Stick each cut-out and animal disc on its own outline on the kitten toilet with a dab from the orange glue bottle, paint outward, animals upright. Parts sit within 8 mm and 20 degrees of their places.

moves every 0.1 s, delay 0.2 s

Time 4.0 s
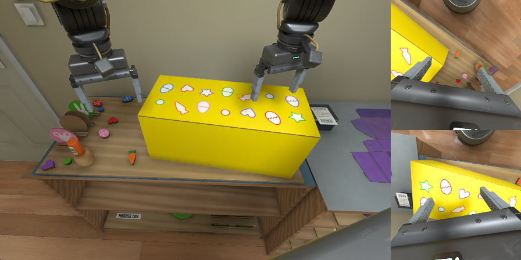C546 R554580352500600500405500469110e603498316 L450580343500600500405500469110e417504290 E482547

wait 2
R502499500
R505497501500499500500
R509495502501498501500
R513494502501497502500
R516493502501497502500e513498489
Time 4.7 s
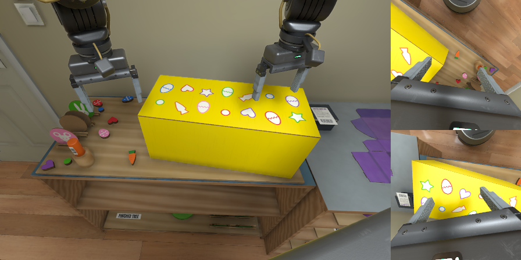C546 R556579353500600500405500468110e604498315 L450580343500600500405500469110e418504290 E482547

R520492502501496502500e514497486
R522491502502496502500e517498484
R525490501502495503500e520500483
R528490500502494504500e522501481
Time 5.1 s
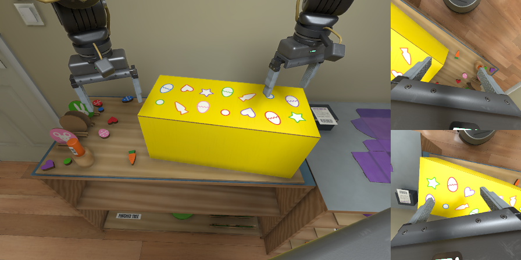C546 R563576354496600502407497463110e611498309 L450580343500600500405500469110e418504290 E482547

R530491499502492504500e524503479
R532492498502491505500e525506478
R533493497503490506500e527509476
R532495496503489507500e528512475
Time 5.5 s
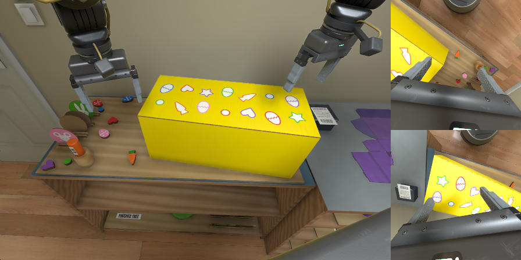C546 R575572353490599504412493453110e621499301 L450580343500600500405500469110e417505290 E482547

R532497494504488508500e529515475
R531500493505486509500e529519475
R528504492505485510500e528523476
R525508492506483511500e526527479
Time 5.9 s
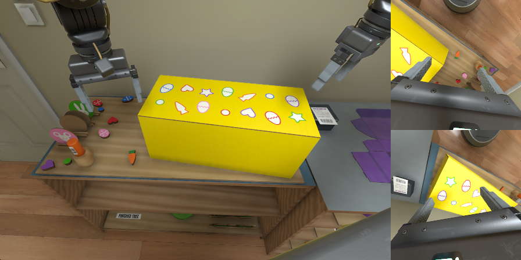C546 R588571351477597507423486438110e633506290 L450580343500600500405500469110e417505290 E482547

R521510492507481511500e526532481
R516513492509480512500e524535484
R510516494510478513500e521537487
R505518497512477514500e517540492
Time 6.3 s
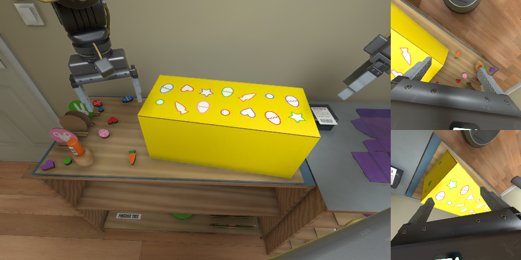C546 R597575348459591508444482419110e643518282 L450580343500600500405500469110e417505290 E482547

R501519501513478514500e514542496
R499520507514481513500e510542502
R497520513515484512500e507541505
R495521519515487511500e502540511
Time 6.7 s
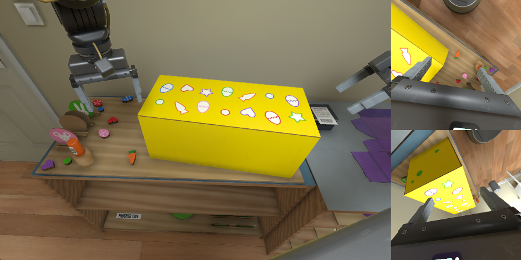C546 R598582348439579508474490404110e649535281 L450580343500600500405500469110e417504290 E482547

R492521523515488510500e498537516
R487520526515487509500
R482519528516486508500e491532525
R477517529517486506500e488525527
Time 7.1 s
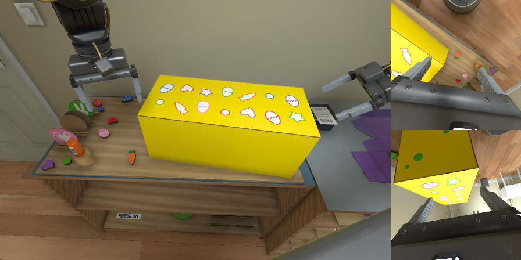C546 R595591357426567511493509401110e649551287 L450580343500600500405500469110e417504290 E482547

R473512529518485504500e484517528
R470509529518484503500e480514534
R468505530519484501500e479507535
R467501530520484500500e477503533
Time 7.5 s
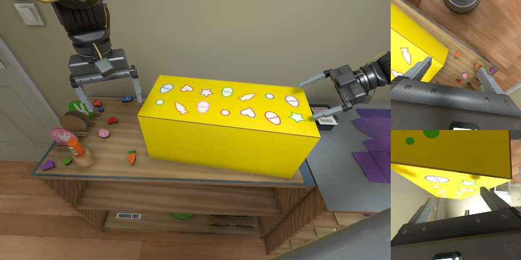C546 R585597369419558509513533407110e642560300 L450580343500600500405500469110e417504290 E482547

R467497529520484498500e476496533
R468495529520484496500e474490535
R467498531518486494500e471487534
R469503530514487491500e467482534
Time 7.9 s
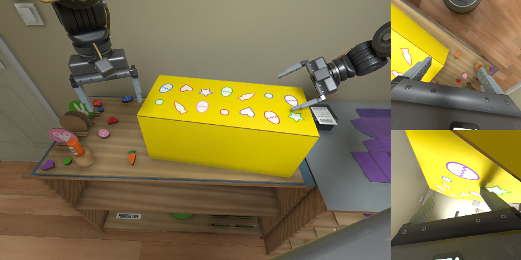C546 R572596381419558506534556424110e632558314 L450580343500600500405500469110e417504290 E482547

R474508528509490488500e464479531
R481510527506492485500e462477531
R499501501501500500500
hold
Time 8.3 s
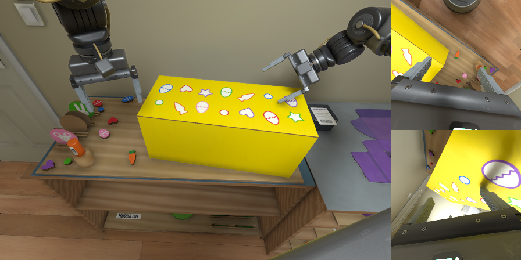C546 R566596387423563504546560434110e625554322 L450580343500600500405500469110e418504290 E482547

hold
R500501501
L500500501
R500499500 L498501501501502500460
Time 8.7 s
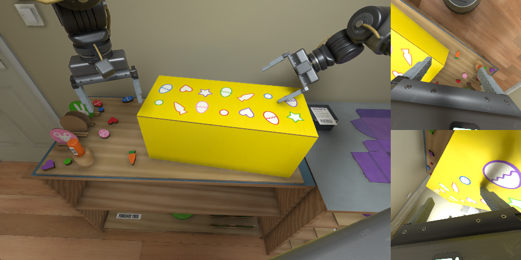C546 R566596387423564504546560435110e625554322 L450581343500600500405500469110e417505290 E482547

R500494500 L492505503502506501460e493497496
R498487504500499497500e493484506 L478516507506514501460e478500494
R495479510500498490500e478467516 L458531512512528501460
R492479517501496481500e460452526 L443546516517538500469
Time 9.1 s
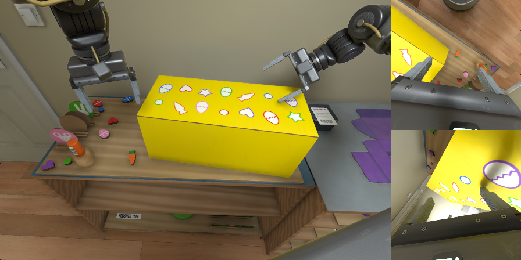C546 R565594387423564504547560435110e623552322 L446583344499600504402500478093e413505288 E482547

R489488523503494474500e443447531 L434556519519544498500
R490497528506492469500e435449528 L433560519520546495500
R493502531509490467500e432456522 L435561519519547491500
R496502533513488467500e437466516 L438559517518547489500
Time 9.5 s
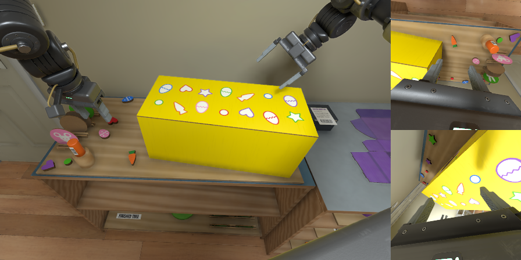C546 R563589396447585502569544442110e604533333 L423604352511596526407501536062e387517282 E482547

R495501533516486469500 L441555515516544487500e461569486
R494500533518484471500 L451546511513537488500e483562499
R493500534520483473500 L467531506508524491500e496543505
R493500530519484477500 L483515503505513496500
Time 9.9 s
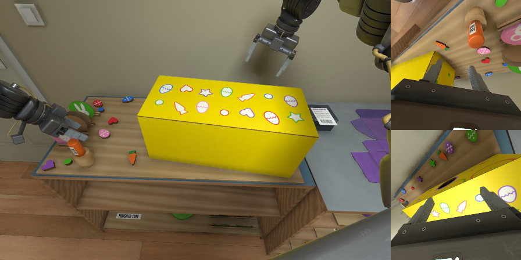C546 R561589409486598515591518464110e583522338 L400627358545585528444501583062e370542277 E482547

R496500519514489485500 L495505500502505499500
R498499509508494493500 L500500499
hold
R499500502501499499500
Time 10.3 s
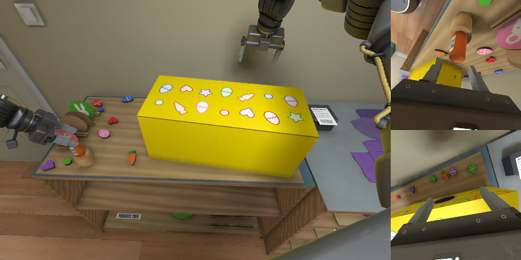C546 R558589418505594533598501482110e578520339 L395631358551582526455500589062e370548278 E482547

R499501501
R500501500 L500500501
hold
hold
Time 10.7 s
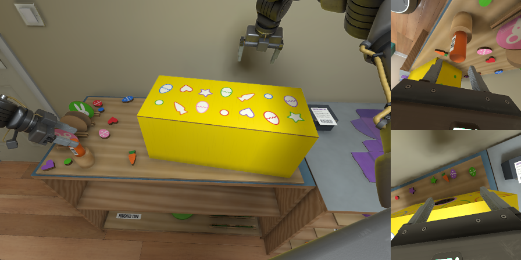C546 R558589418506594534598500483110e578520338 L395631358551582526455500589062e371548278 E482547

hold
R501500499
hold
hold
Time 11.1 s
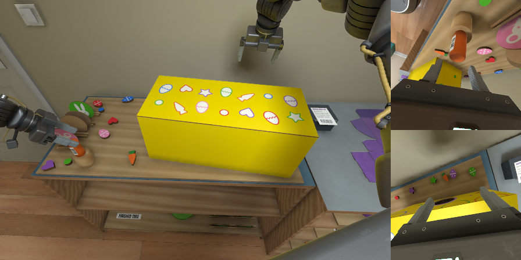C546 R558589418505594534598501483110e578520338 L395631358551582526455500589062e370548278 E482547

hold
L500502499
L500507499500499500500
L499516498
L499524499
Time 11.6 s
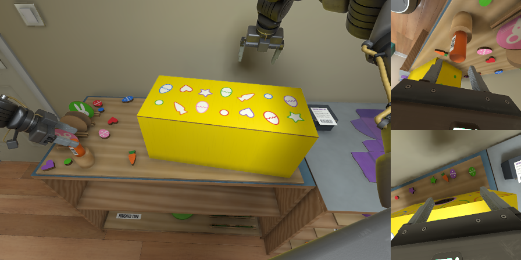C546 R558589418505594534598501483110e578520338 L395632358551582526454500589062e370549278 E482547

L500529499
L501528500
L500521500
L499512500
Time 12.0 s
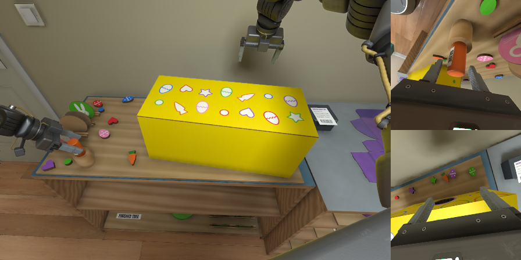C546 R558589418505594534598501483110e579520338 L395642358551582526454500589062e372556279 E482547

L500504500
hold
hold
L500500500500500500471
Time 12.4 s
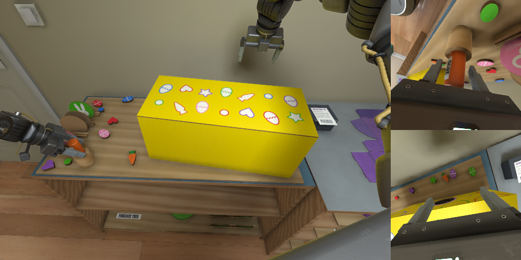C546 R558589418505594534598501483110e578520338 L395646358551582527454500589062e372558280 E482547

hold
hold
hold
hold
hold
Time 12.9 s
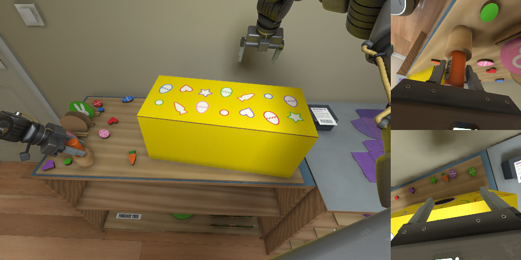C546 R558589418505594534598501483110e578520338 L395646358551582526454500589035e372558280 E482547

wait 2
R498499496499499500500 L500494499
R494499489496498501500 L500485499
R486499473491496501500 L500468500
R479500458486493502500 L503453498
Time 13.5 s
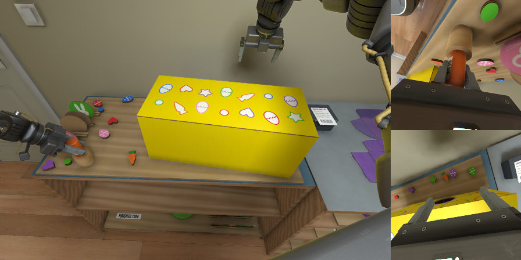C546 R557589416504595532599501484110e579520338 L395643358551582527454500589035e372557279 E482547

R473501446482490502500e495486495 L515441495500502500500e493456490
R471503441480489502500e490482494 L531438489500505500500e496453489
R473510442479490501500e487487496 L549436484500508500500e500454490
R477517448481492500500e489497501 L561437480499510499500e503457491
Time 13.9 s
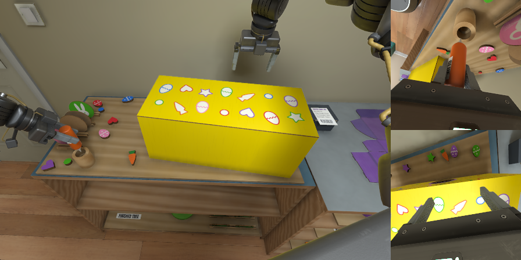C546 R547589397500600510600501496110e577514336 L401622356551582525456500590035e369541275 E482547

R484517464487494500500e492502503 L569437478499511499500e509458495
R491513481493496500500e495502502 L570438478499511500500e514460497
R497507492496498500500 L571437477500511500500e518461499
L571437477500511500500e523463502
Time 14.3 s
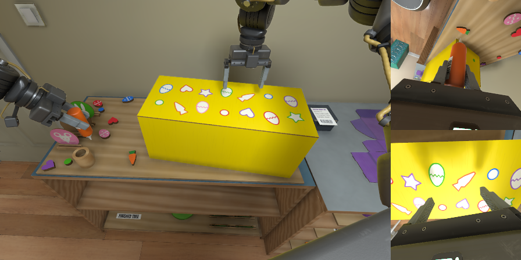C546 R540595382500600491600500505110e574514336 L427596347554582518469500595035e372524272 E482547

L571441476500511499500e527465505
L570450476499511499500
R500500500 L568477477499511500500
L562504480500510500500
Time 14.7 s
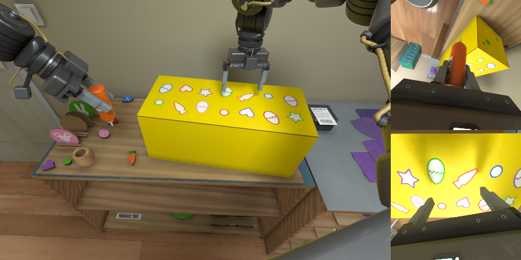C546 R540596381500599489600501506110e573514337 L455573338557582510483500599035e382509274 E482547

L543519486500507499500
L524517492500504499500
L509510496
hold
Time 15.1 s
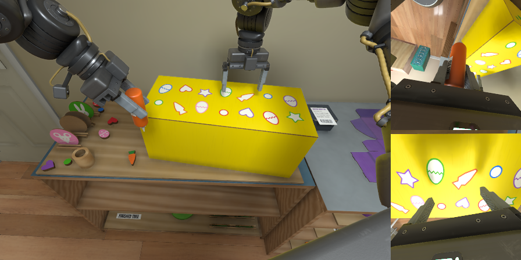C546 R540596381500599489600501506110e573514336 L474577331557582503494500600035e389511281 E482547

hold
L500500500
hold
hold
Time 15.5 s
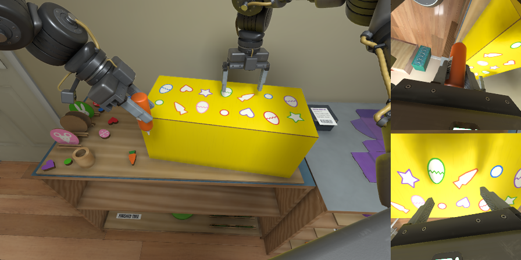C546 R540596381500599490600501506110e573514337 L474578331557582503494500600035e390511282 E482547

hold
R499500500
hold
hold
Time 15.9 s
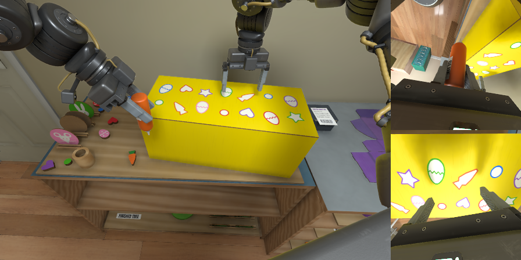C546 R540596381500599490600501506110e573514337 L474578331557582503494500600035e390511281 E482547

hold
R499500500 B500500504
B500500518
B500500534
R497499499 L496499499 B500500541
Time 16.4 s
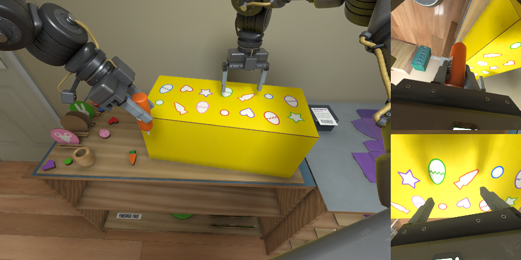C546 R539596381500599489600501505110e572514337 L474578331557582503494500600035e389511281 E482547

B500500533
L498500499 B501500516
R504500500 L504500500 B509500503
B522500498
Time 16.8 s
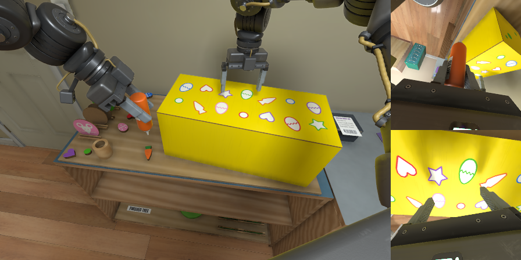C546 R539596381501599490600500506110e574514337 L474578331558582503494500600035e391511282 E482547

R503502503 B537500499
B549500499
B557500500
B559500500
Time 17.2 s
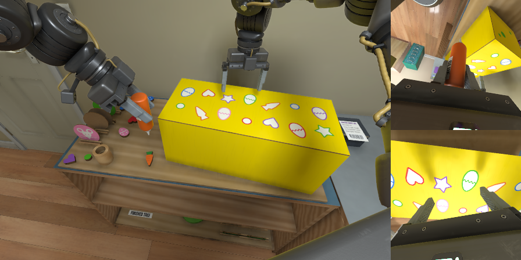C546 R539596381500599490600501506110e572514338 L474577331557582504494500600035e389512282 E482547

B558500500
L503498497 B551500500
B540500500
B526500500
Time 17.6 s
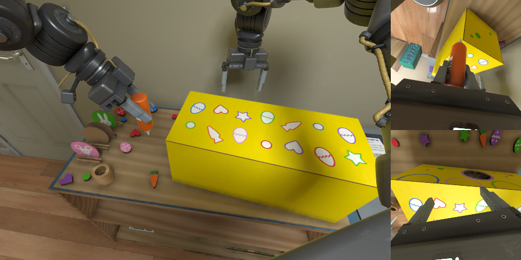C547 R539596381500599489600501506110e573514336 L474578331557582503494500600035e390511281 E482547

B512500499
B502500489
B498500472
R504498498 L504498498 B499500453
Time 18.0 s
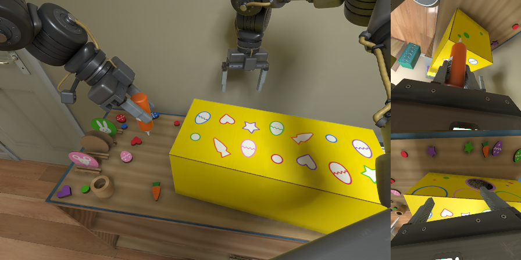C547 R539596381500599489600500506110e574514336 L474578331557582503494500600035e391511281 E482547

B500500444
R503503503 B501500444
B500500456
B500500474
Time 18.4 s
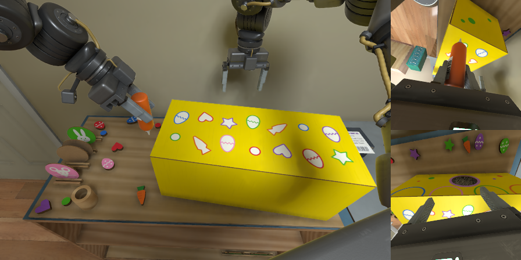C547 R540596381500599489600501505110e573514336 L474578331557582503494500600035e389511281 E482547

hold
R495498498 L496499497
hold
hold
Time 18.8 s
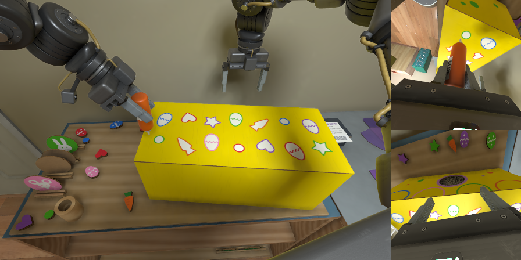C546 R539596381500599490600501506110e573514337 L474578331557582503494500600035e390512282 E482547

hold
hold
hold
hold
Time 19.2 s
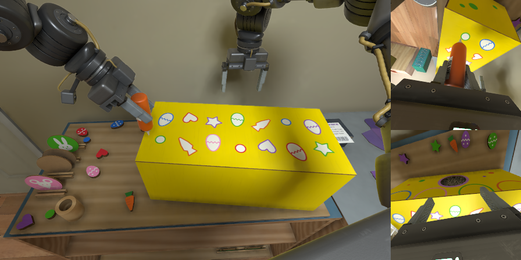C546 R539596381500599489600501506110e572514337 L474578331557582503494500600035e389512281 E482547

hold
hold
R501505499
R500513498
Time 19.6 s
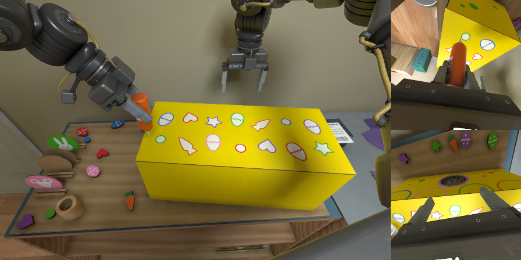C546 R539596381500599489600501506110e573514337 L474578331557582503494500600035e390512281 E482547

R500529498
R500544500
R500553500
R500552500
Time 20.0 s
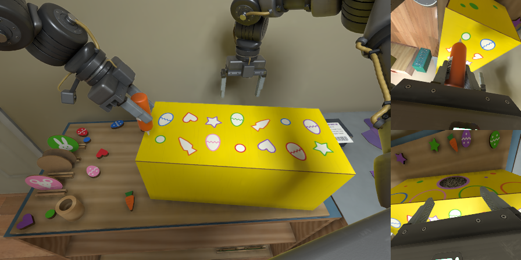C546 R539607381500599490600500506110e575521340 L474578331557582503494500600035e390512282 E482547

R500538500
R500521499
R500507499
hold
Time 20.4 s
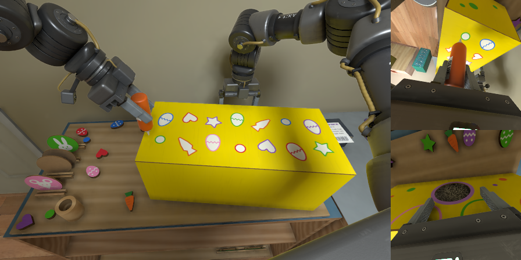C546 R539623381500599489600501506110e575531342 L474578331557582503494500600035e390512281 E482547

hold
hold
R499499499500500499500
R498499497
R496499492
